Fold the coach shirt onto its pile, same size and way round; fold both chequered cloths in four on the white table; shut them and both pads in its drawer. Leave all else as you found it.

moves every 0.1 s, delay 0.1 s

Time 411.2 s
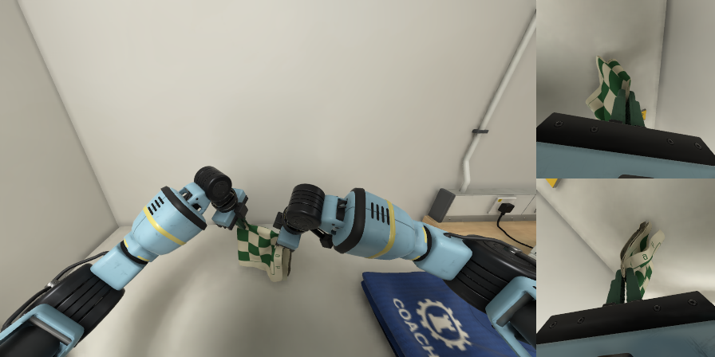C525 R512600354485585551467544416005e590567298 L481600366526589536533456584004e418583296 E500525

R501501516505487496500 L497501500505488495500
R502501516506487496500 L497502500505488495500
R502501516506488496500 L497501500505488495500
R501501514505489497500 L497501500504490495500
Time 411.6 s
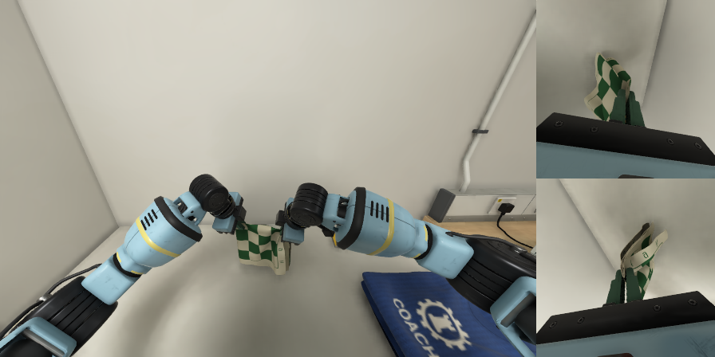C525 R513600362480581555488553416005e592567297 L480601366525584549512447584004e415589292 E500525

R501501511504490497500 L497500500504492496500
R501501509503493498500 L498500500503493497500
R500500506502495499500 L499500500502495498500
R500500503501497499500 L500501500501497499500
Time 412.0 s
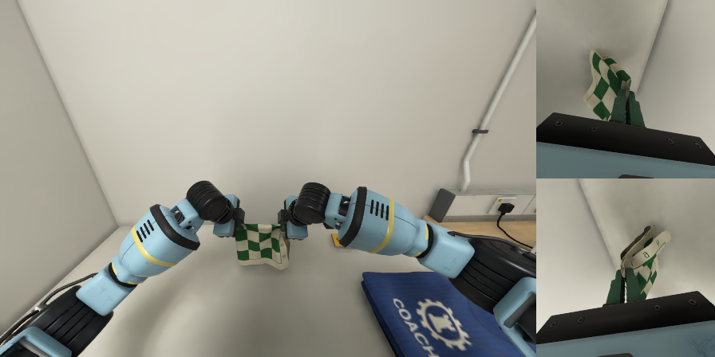C525 R513601366476579556499558418005e592567297 L479601366524580555501444583004e414592290 E500525

hold
L500500500
hold
hold
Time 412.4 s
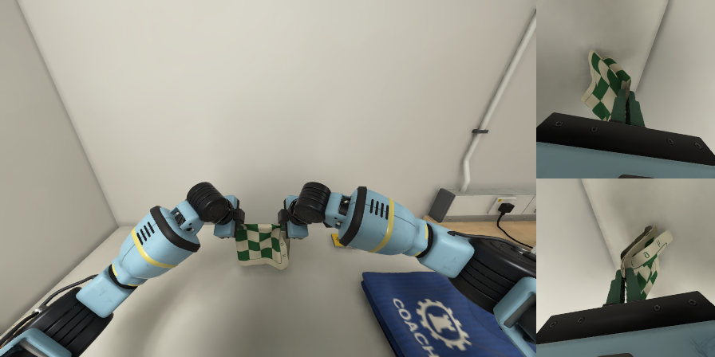C525 R513601366476579556500558418005e592567297 L479601366523580555500443582004e414592290 E500525

hold
hold
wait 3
B499499500
B494495500
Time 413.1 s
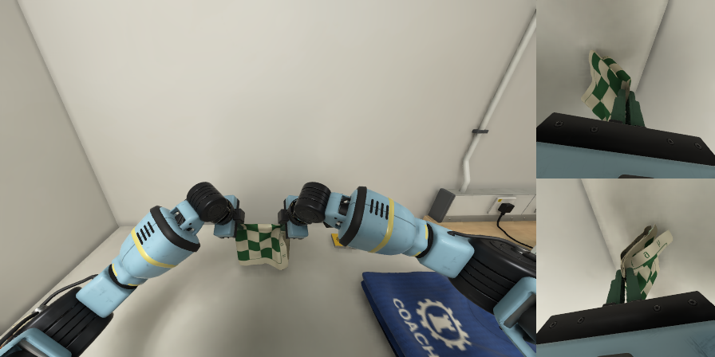C525 R513601366476579556500558418005e592567297 L479601366523580555500443582004e414592290 E500525

B486490501
B477484502
B470478502
B463473502
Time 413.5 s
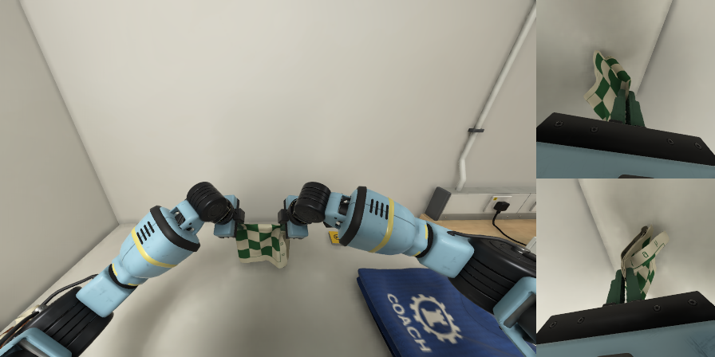C525 R514601366476580556500557418005e593567296 L479601366523580555500444583004e414592289 E500525

B458470502
B455467503
B452465503
B450464503
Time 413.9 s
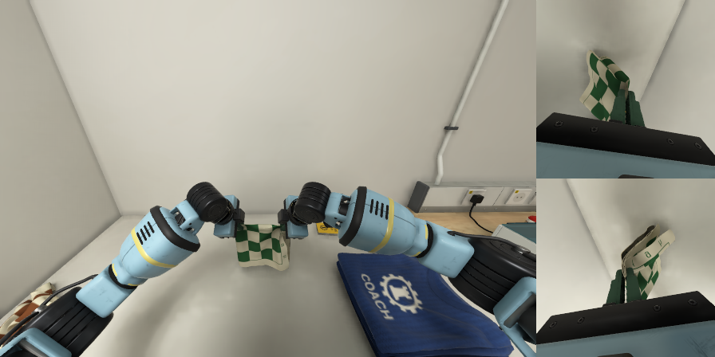C525 R513601366476579556500558418005e593567297 L479601366523580555500443582004e414592290 E500525

B450464503
B452465503
B456468503
B460471503
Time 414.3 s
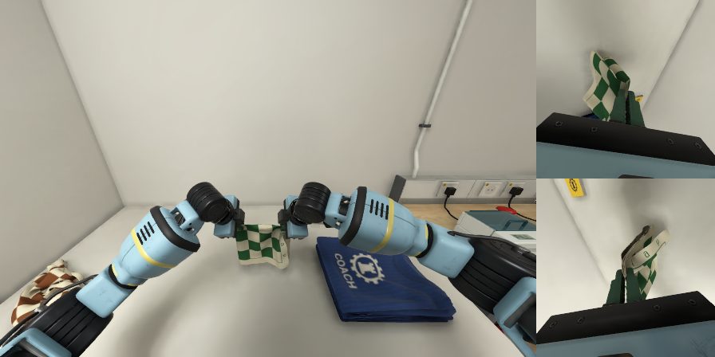C525 R513601366476579556500558418005e592567298 L479601366523580555500443582004e414592291 E500525

B465475502
B471479502
B479485501
B487491501
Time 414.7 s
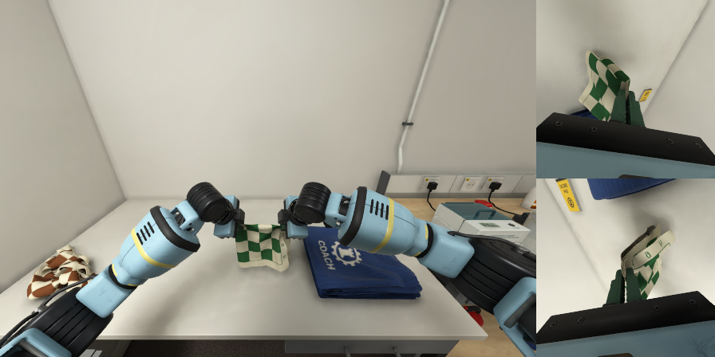C525 R513601366476579556500558418005e592567298 L479601366523580555500443582004e414592291 E500525

hold
hold
hold
hold
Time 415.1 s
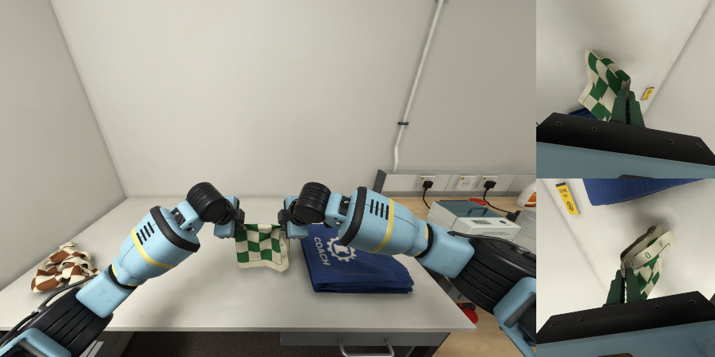C525 R513601366476579556500558418005e592567297 L479601366523580555500443582004e414592290 E500525

hold
hold
hold
hold
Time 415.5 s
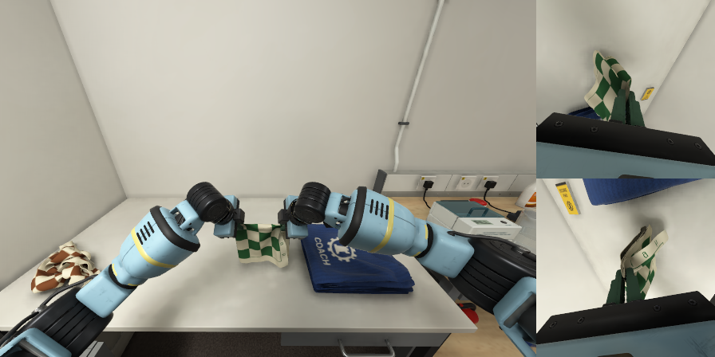C525 R513601366476579556500558418005e592567297 L479601366523580555500443582004e414592290 E500525

hold
hold
hold
hold
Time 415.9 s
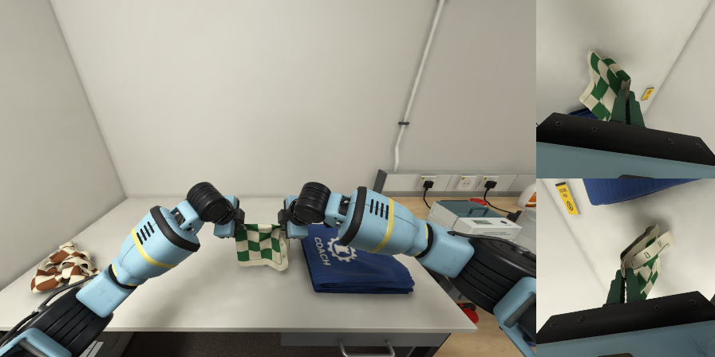C525 R513601366476579556500558418005e592567297 L479601366523580555500443582004e414592290 E500525

hold
hold
hold
hold
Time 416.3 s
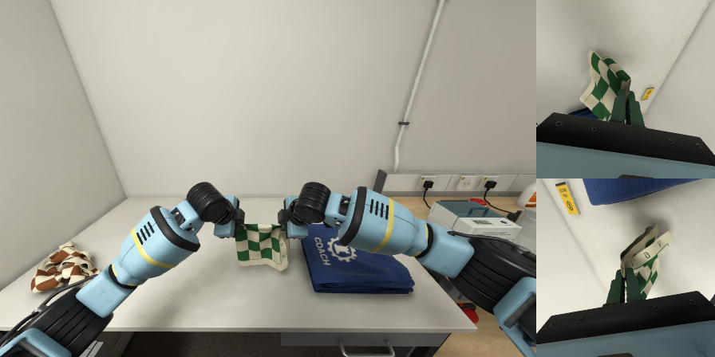C525 R513601366476579556500558418005e592567297 L479601366523580555500443582004e414592290 E500525

hold
hold
hold
hold
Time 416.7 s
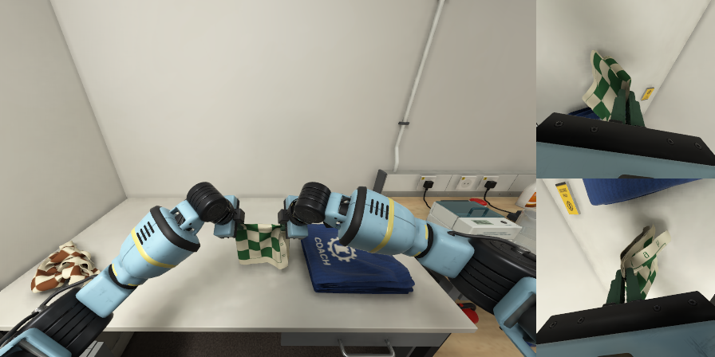C525 R513601366476579556500558418005e592567297 L479601366523580555500443582004e414592290 E500525

hold
hold
hold
hold
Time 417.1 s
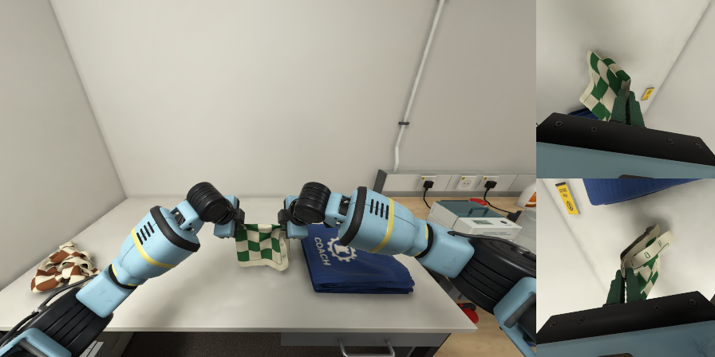C525 R513601366476579556500558418005e592567297 L479601366523580555500443582004e414592290 E500525

hold
hold
hold
hold
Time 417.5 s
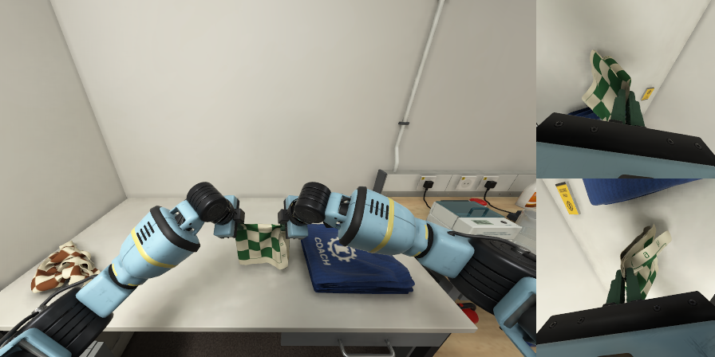C525 R513601366476579556500558418005e592567297 L479601366523580555500443582004e414592290 E500525

hold
hold
hold
hold
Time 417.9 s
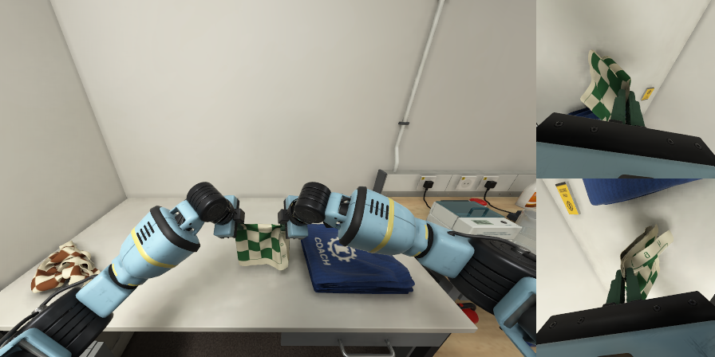C525 R513601366476579556500558418005e592567297 L479601366523580555500443582004e414592290 E500525

hold
hold
R500500503499500500500 L500500503499499501500
R501500507 L501500507499498502500
